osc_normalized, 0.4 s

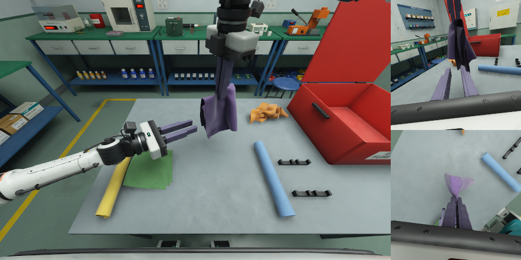R 511 -80 1067, 0 0 -100, -86 -51 0, 4. L 480 14 951, 49 -87 -10, -87 -49 1, 25. Base. Head 0 48. Camera 149 0 1299, 67 0 -74, 0 -100 0

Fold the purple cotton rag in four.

[0.000, 0.000, 0.000, 0.000, 0.000, 0.000, 0.92, 0.099, -0.130, -0.021, 0.000, 0.000, 0.000, 0.65, 0.000, 0.000, 0.000, 0.000, 0.000]
